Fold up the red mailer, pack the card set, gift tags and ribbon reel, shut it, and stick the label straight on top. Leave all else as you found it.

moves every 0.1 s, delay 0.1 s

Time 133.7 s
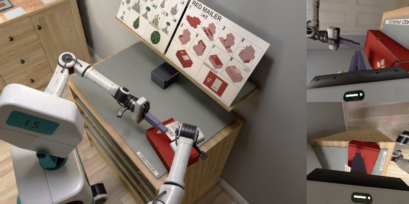C551 R534766396508596527413520454000e502704308 L511759414572516433478598499000e396723490

L495501482496509496500
hold
hold
hold
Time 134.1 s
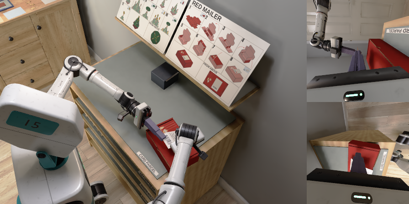C551 R533766396508596527413520454000e502704308 L509759407565509424483598497000e402727489

hold
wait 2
L500500501
hold
hold
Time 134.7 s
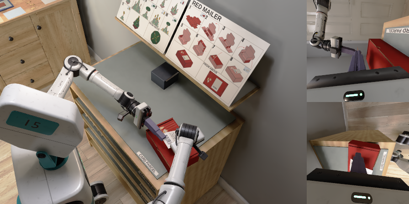C551 R533766396508596527413520454000e502704308 L509759407565509424483598497000e402727489

hold
L499512500
R500500501 L499523500
R499501506498500501500 L500525500
R497502513495500502500 L500521499
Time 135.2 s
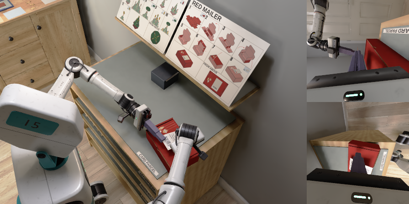C551 R534766397508596526413520454000e502704310 L509765408565509424483598497000e403732490

R495503521491500502500 L500517500
R494504526489500502500 L500514501
R494504528489500503500 L500509500
R494504528489500503500
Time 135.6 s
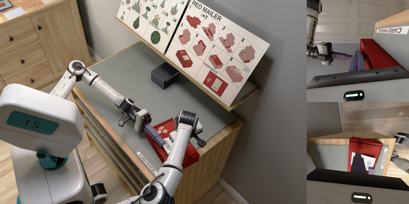C551 R532767405504599515413511452000e500704325 L509772408565509424483598496000e404736490

R495508523491500502500
R497512517494500501500
R499516508497500500500
R500518503
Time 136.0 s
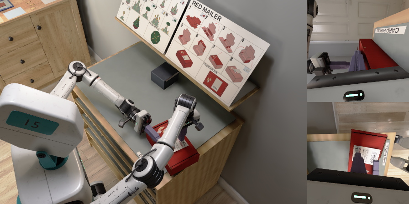C551 R529771415500600501413501451000e493712349 L509773407565509424483598496000e404736490

R501516500
R501512500
R501506500
hold
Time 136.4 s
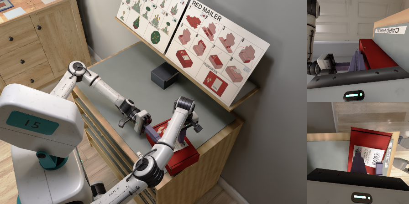C551 R529777415500600501413501451000e494714349 L509773407565509425483598497000e404736490

hold
L500500500500500500514
L500499500
hold
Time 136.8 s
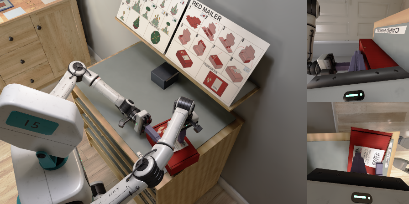C551 R529777415501600501413501451000e494714349 L509773407565509425483598497000e404736490

L500499500
L500499501
L498499500
L489499498
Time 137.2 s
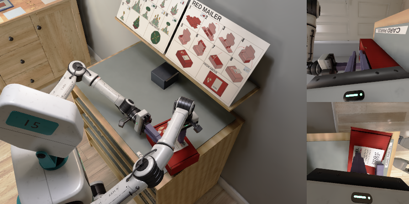C551 R529777415501600501413501451000e494714349 L509772407565509425483598497014e404736490

R500502500 L480498497
R498497498 L476496498
R494491496 L476493500
R488493493 L475487506
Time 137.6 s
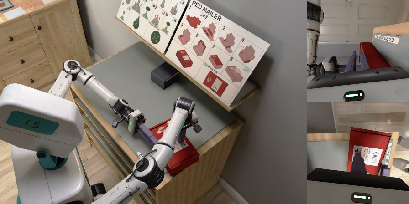C551 R529776415501600500413501451000e494714348 L500771406565509425483598497014e397736491

R484500491 L475481513
R489507494e504492488 L476477516
R496509498 L476475517499501500500
R499507500 L476475518
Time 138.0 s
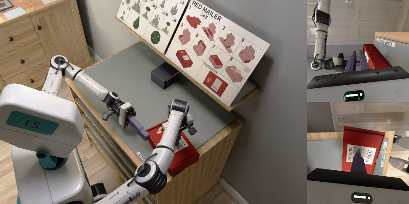C551 R524777412501600501413501451000e496709342 L489762412565509425483598497014e384730493

R499502500 L477477517
R497496498 L482481514
R494491496 L487486510
R488493494 L493493504
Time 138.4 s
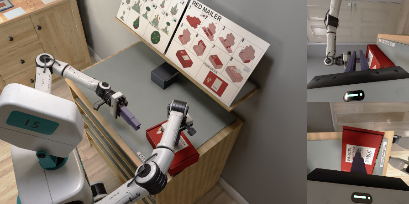C551 R523776412501600501413501451000e496709341 L480753419565508425483598496014e368727492

R484500492 L498498501
R490508494
R497511497
R499508500
